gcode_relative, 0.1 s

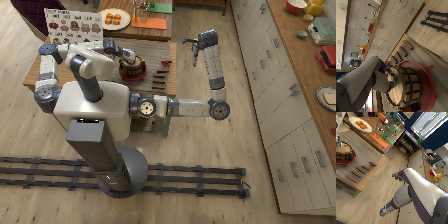R 375 -459 1286, 0 0 -100, 100 0 0, 96, tips 15 -12 123, 21 106 124, 4 106 125, -13 107 122, -28 104 102. L 542 -79 1034, 39 -1 -92, 3 100 0, 4, tips 16 -33 124, 16 -58 125, 7 -45 63, -10 -43 56, -22 -41 51. Base. Camera -428 -269 2023, 51 -6 -86, 2 -100 8

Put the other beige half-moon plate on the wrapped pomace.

T2 G91 G1 X0.2 Y0.2 Z-4.2 A0.0 B0.0 C0.0 S0.0
